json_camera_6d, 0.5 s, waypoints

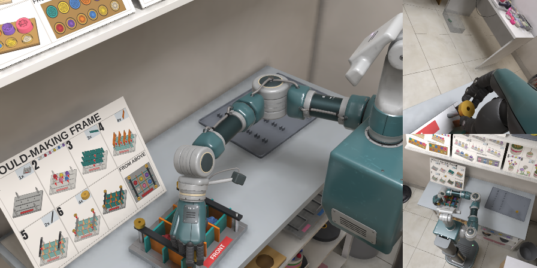R -11 278 1184, 0 78 62, -10 62 -78, 18, tips 13 30 124, 24 64 125, 5 62 124, -10 41 58, -21 40 53. Base. Camera 1034, -1 -79 -61
{"arm": {"position": [-0.011, 0.278, 1.184], "rotation": [0.995, 0.060, -0.082, -0.101, 0.620, -0.778], "gripper": 0.018, "thumb": [0.013, 0.030, 0.124], "index": [0.024, 0.064, 0.125], "middle": [0.005, 0.062, 0.124], "ring": [-0.010, 0.041, 0.058], "little": [-0.021, 0.040, 0.053]}, "base": [0.000, 0.000, 0.000]}

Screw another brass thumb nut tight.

{"arm": {"position": [-0.009, 0.279, 1.183], "rotation": [0.582, 0.501, -0.640, -0.813, 0.367, -0.452], "gripper": 0.003, "thumb": [0.019, 0.065, 0.108], "index": [0.021, 0.046, 0.118], "middle": [0.005, 0.048, 0.117], "ring": [-0.010, 0.042, 0.056], "little": [-0.021, 0.041, 0.051]}, "base": [0.000, 0.000, 0.000]}
